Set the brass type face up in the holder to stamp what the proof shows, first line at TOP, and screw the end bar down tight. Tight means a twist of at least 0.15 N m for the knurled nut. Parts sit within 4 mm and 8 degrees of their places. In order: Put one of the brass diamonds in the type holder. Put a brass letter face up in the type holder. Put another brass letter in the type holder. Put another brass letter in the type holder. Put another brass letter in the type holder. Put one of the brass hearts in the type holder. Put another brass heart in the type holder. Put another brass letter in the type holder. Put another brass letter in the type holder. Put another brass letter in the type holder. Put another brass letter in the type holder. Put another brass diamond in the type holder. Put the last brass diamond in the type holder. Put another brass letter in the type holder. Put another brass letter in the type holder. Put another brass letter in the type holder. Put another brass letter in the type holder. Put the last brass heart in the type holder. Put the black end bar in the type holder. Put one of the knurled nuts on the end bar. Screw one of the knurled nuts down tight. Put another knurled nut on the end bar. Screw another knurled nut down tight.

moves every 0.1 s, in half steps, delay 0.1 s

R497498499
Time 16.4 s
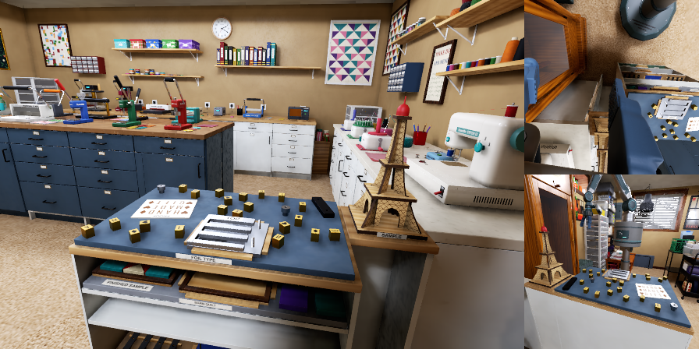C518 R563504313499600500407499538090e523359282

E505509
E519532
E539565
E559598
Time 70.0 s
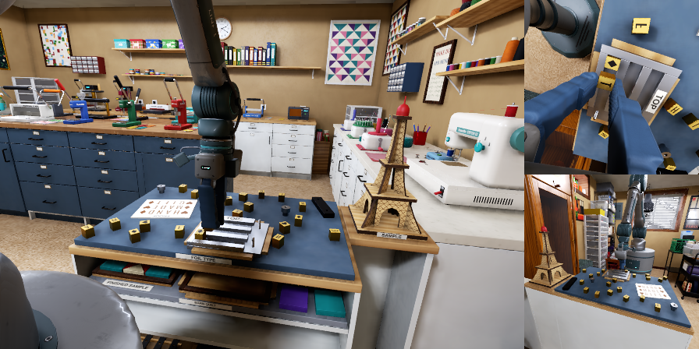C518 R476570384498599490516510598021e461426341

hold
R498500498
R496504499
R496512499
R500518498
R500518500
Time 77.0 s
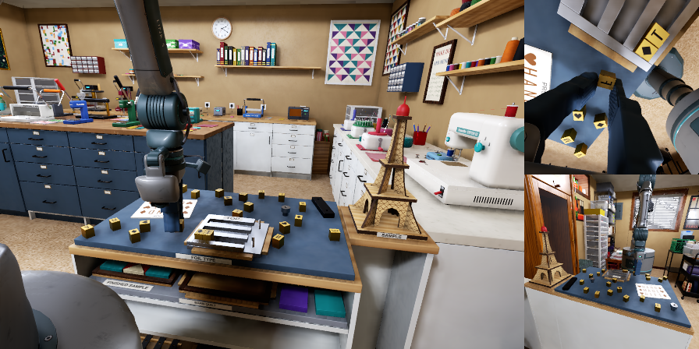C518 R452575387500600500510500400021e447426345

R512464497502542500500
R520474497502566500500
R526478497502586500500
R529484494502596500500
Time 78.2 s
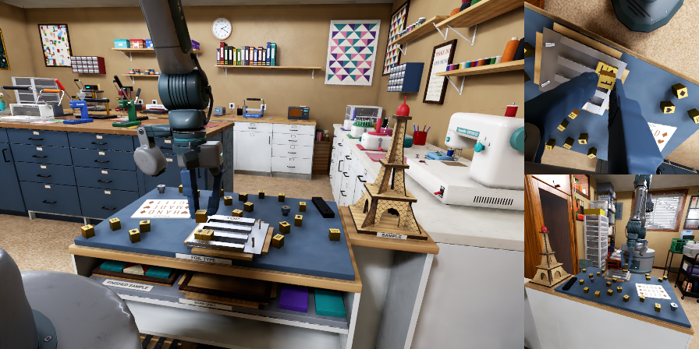C518 R467566385506600499401506515021e452420336

R530498495500598498500
R527498492499596498500
R527500493498596497500
R527504493499596499500
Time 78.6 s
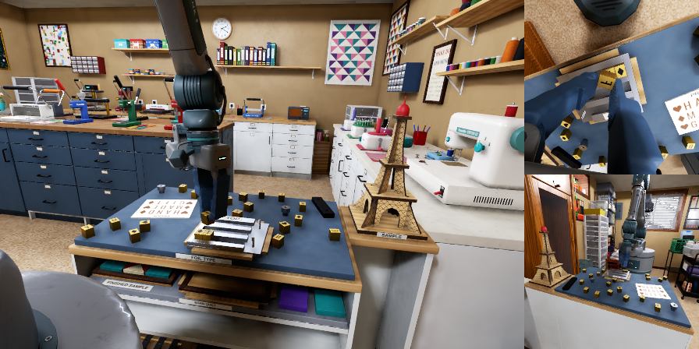C518 R473566384505600494436508576021e456422337

R526508494498594499500
R523508493498582499500
R518510494498568500500
R513510495498548500500
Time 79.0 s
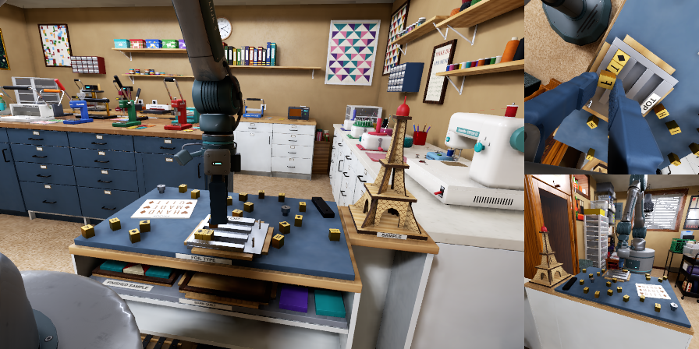C518 R478568383500600490495510599021e460424339

R508510498500530500500
R502506498500514500500
hold
hold
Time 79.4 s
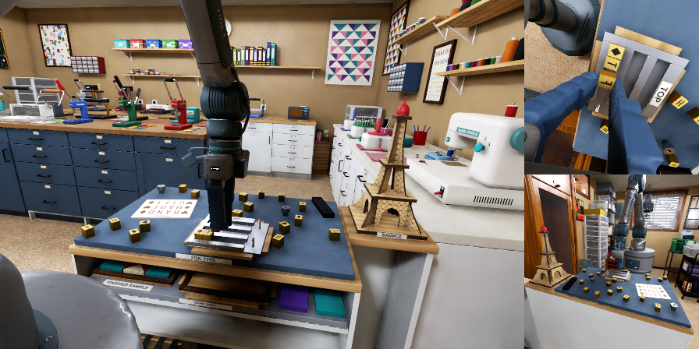C518 R480570383498599490515511598021e463426341

hold
R500510498
R502524500500502500500
R502524500
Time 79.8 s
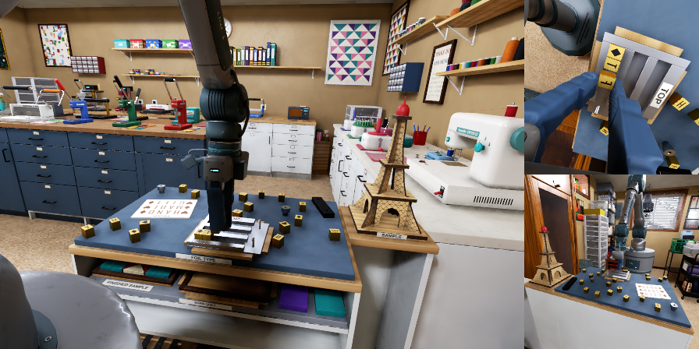C518 R480572383499599490515511598021e463426342

R500514500502500500500
R498506498
R496502499504500499500
R496502501508500499500
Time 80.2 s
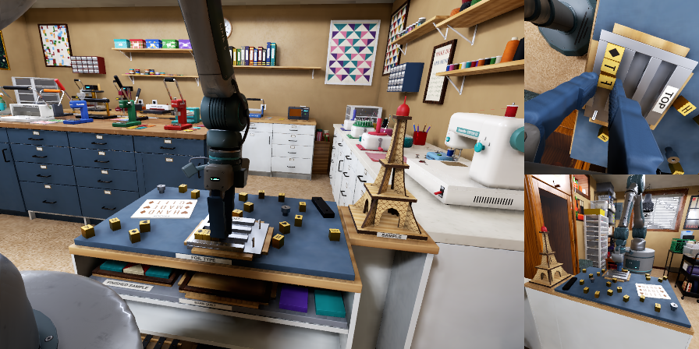C518 R480576383499600490516510598021e464429344

R496504501510500498500
R498502498508500499500
hold
hold
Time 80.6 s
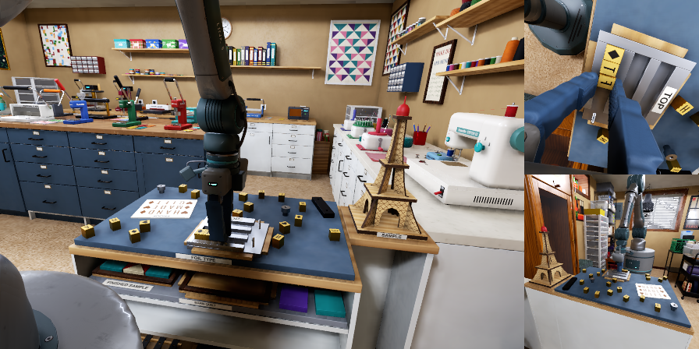C518 R480577384500600496516504599021e464428344

hold
R498498498500500500503
hold
hold
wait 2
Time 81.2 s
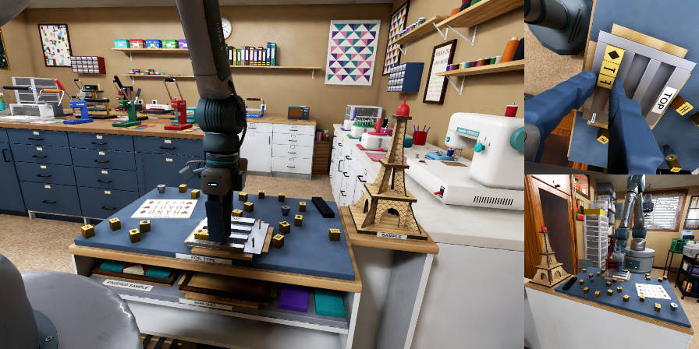C518 R479577384500600496516504599024e464428343

hold
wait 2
R500486500
R500474500
R500460498
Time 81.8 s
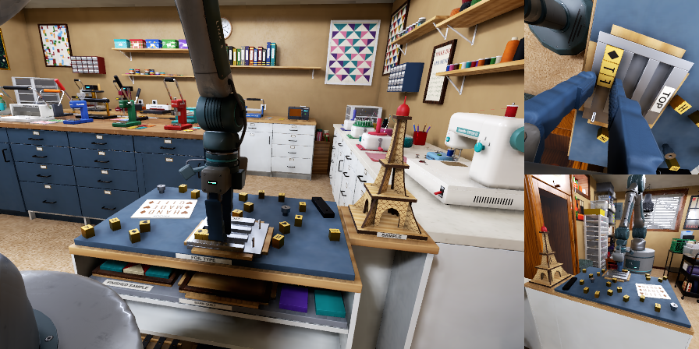C518 R479575384500600496516504599024e464427343

R500456502500498500505
R503468520500486500500
R509488543500472500500
R516500569500454500500
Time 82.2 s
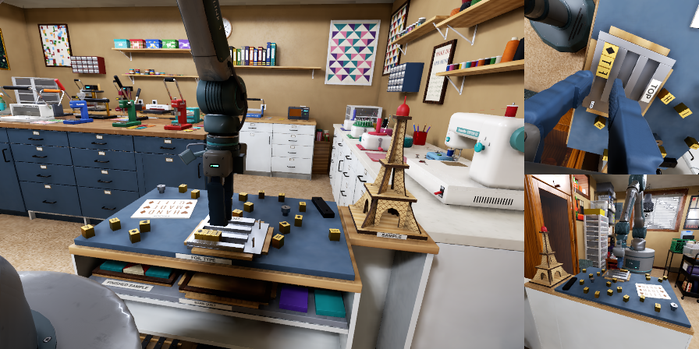C518 R480568387500600496509504600029e462424339

R521498589502440500500
R522496597504432500500
R522496599504432501500
R522498599504432501500
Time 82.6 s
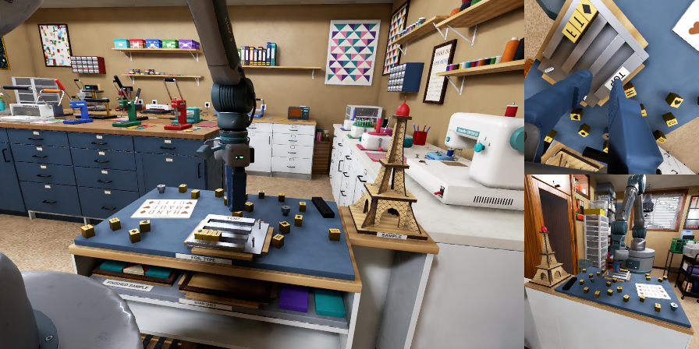C518 R484568406501600497465503593029e463430347

R522500598504434502500
R519504584503442499500
R515510568503454500500
R509516545503468500500
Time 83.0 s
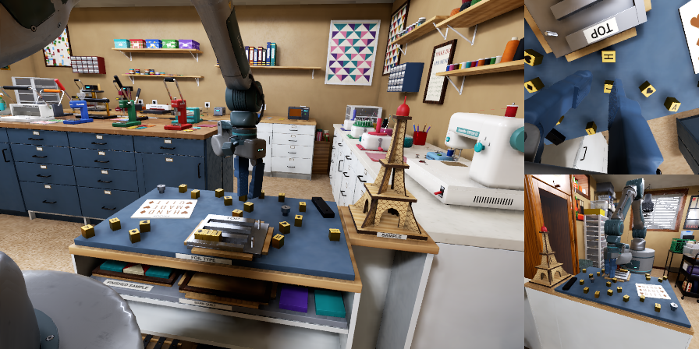C518 R489569426501600499427501568029e466441357

R507516529503480500500
R503510513503490500500
R501502502
hold
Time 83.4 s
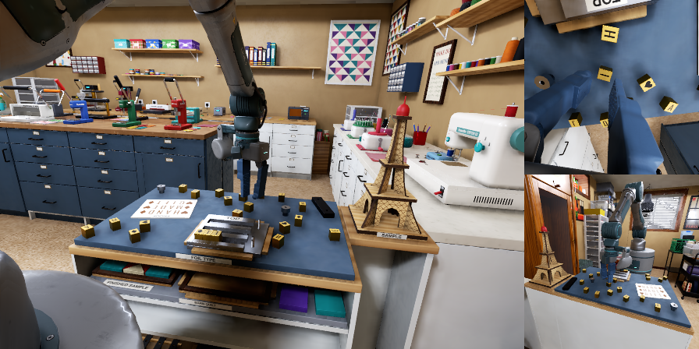C518 R490573432500600500418500558029e467447361

hold
R499506498500500500500
R499516498
R499530498
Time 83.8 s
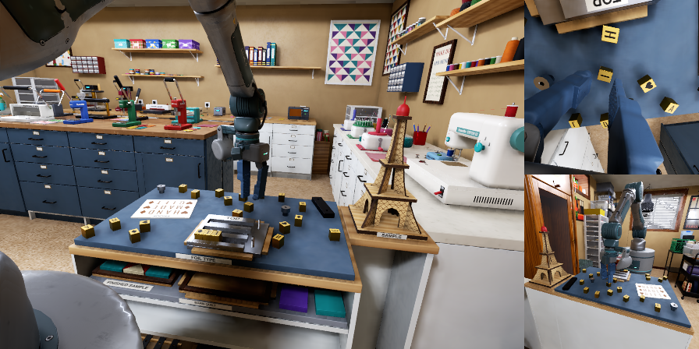C518 R490574432500600500418500558029e467447361

R502536499500498500497
R502526496
R504508495
hold
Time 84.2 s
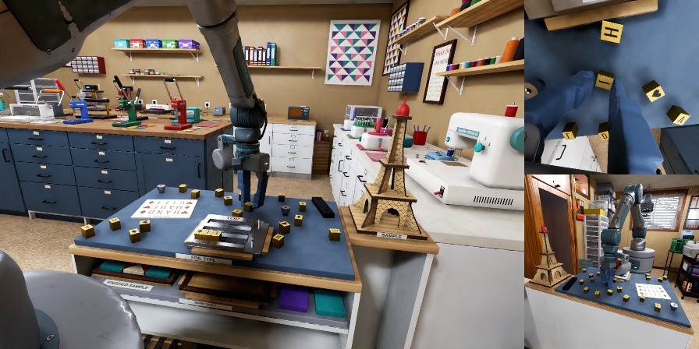C518 R490580432500600500418500557026e468451364

R500498497
hold
R500498497500500500493
R500498497
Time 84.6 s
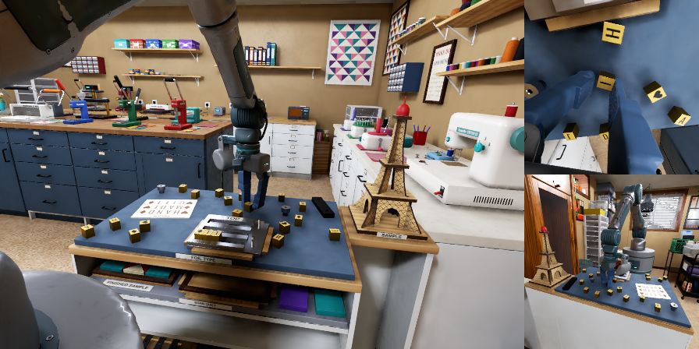C518 R491580431500600500418500557026e468451364

hold
hold
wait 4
R499488498
R499478498
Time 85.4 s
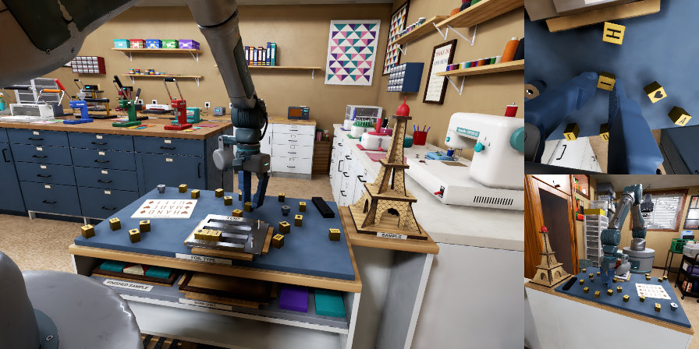C518 R491580431500600500418500557021e468451364

R499462498
R498450494500504500500
R497446475499514498500
R495452455499528498500
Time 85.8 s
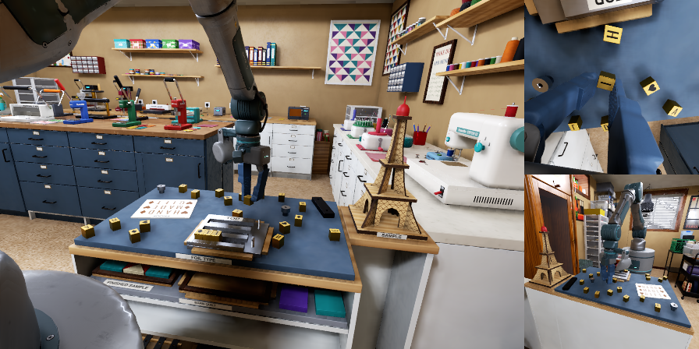C518 R490574431500600500419500558021e467447361

R491466426498548497500
R489478406495562497500
R488488396494566497500
R486496396494568498500
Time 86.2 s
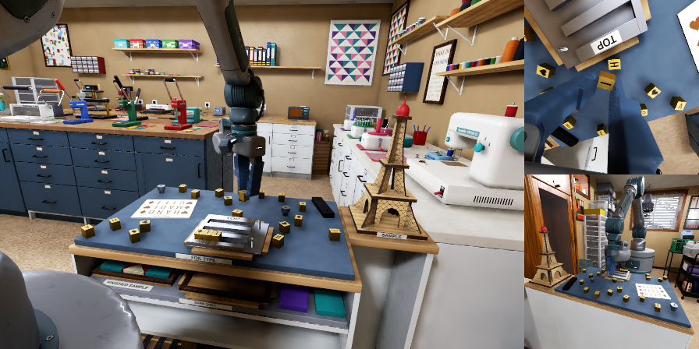C518 R489566417502600498441503581021e465436352

R486500397494568499500
R486502398494566500500
R488506410494558500500
R489512426494548499500
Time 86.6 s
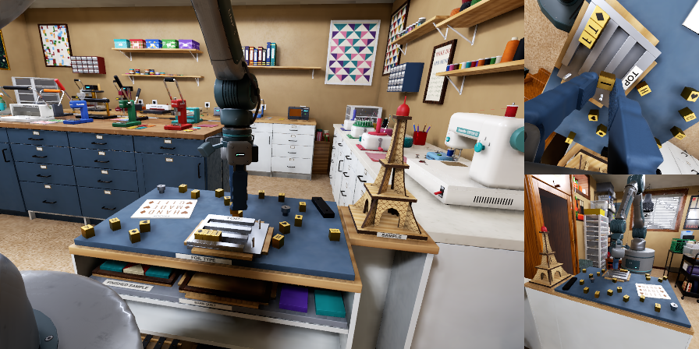C518 R486566395501600493487507599021e464427343

R493516448494534500500
R496516466496520500500
R496510482498510500500
hold
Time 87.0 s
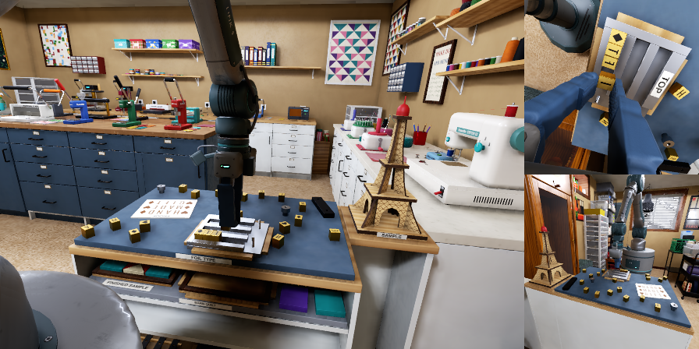C518 R484570383499599490515510598021e465426340

hold
hold
R500512500
R500524500
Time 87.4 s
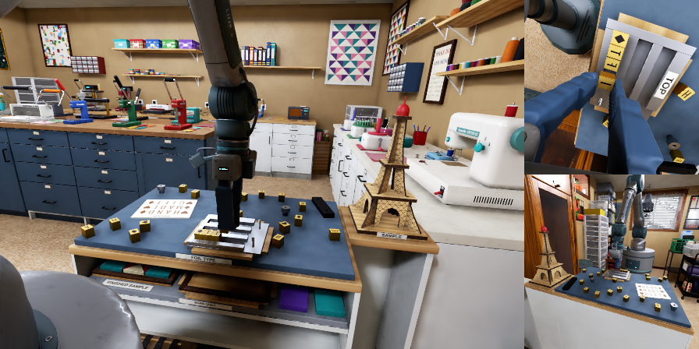C518 R484570382499599490516510598021e465426340

R498522500
R498512500
R498506500
R498504500502500500500
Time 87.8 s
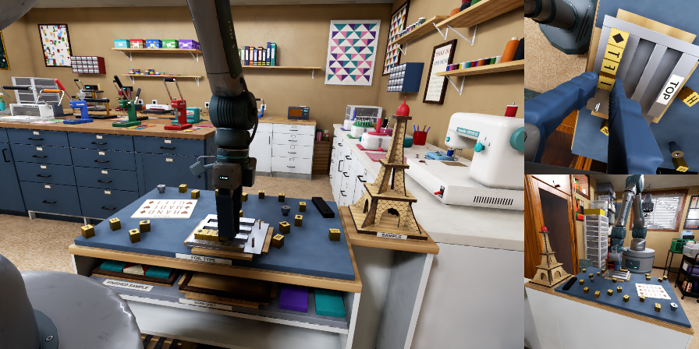C518 R484575383498599490516510598021e466429344

R496504499508500499500
R496504499512500498500
R498502498
hold
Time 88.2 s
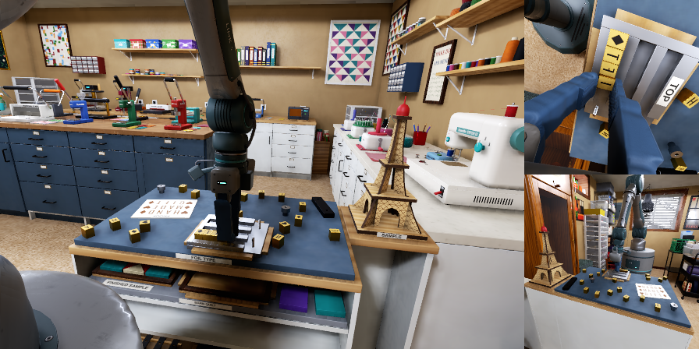C518 R484576383499600494516506599021e466428343

hold
R498496498502500500500
hold
hold
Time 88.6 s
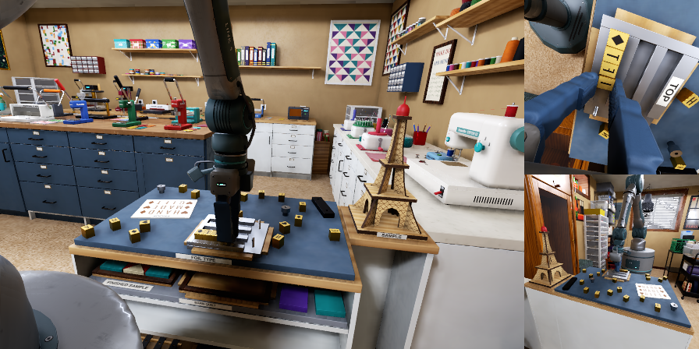C518 R484577383500600496516504599021e466428343

R498498498500500500503
hold
hold
hold
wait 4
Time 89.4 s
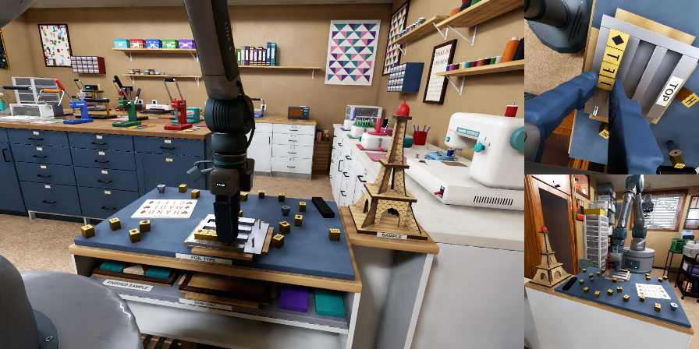C518 R483577383500600496516504599024e466428343

hold
R500488498
R500476500
R500460498
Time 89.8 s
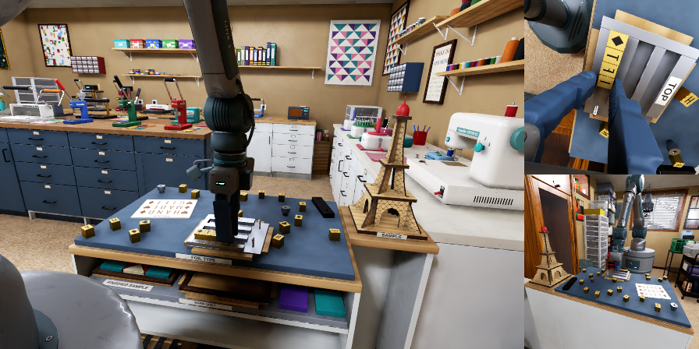C518 R483575383500600496516504599024e466428342

R500454500500496500506
R501468508500478500500
R501490522500456500500
R501500534500430500500
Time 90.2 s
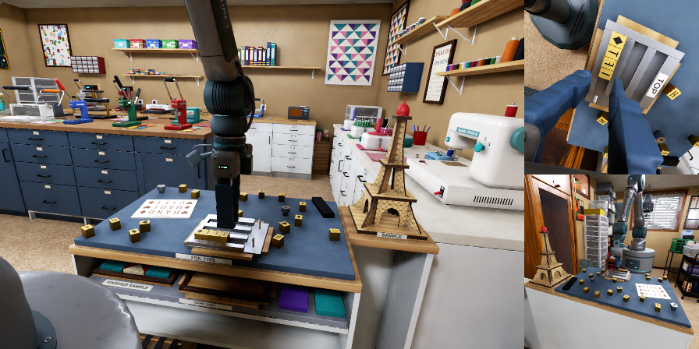C518 R484568384500600496505504600030e464424338

R504500544500408500500
R503498545500400500500
R503498546500398500500
R503496546502398501500
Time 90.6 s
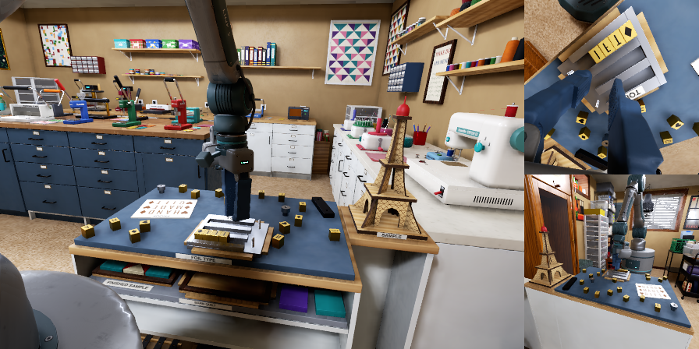C518 R484569394502600497442504581030e463427342

R503496545502398501500
R503496546502398499500
R504498547502396499500
R503498547500396500500
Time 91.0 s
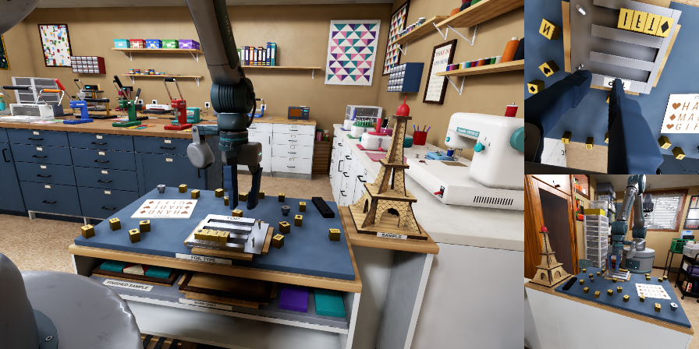C518 R485568404503600499402503518030e463430346

R502498546500398500500
R501498546500398500500
R503496547500398500500
R503496547499398502500
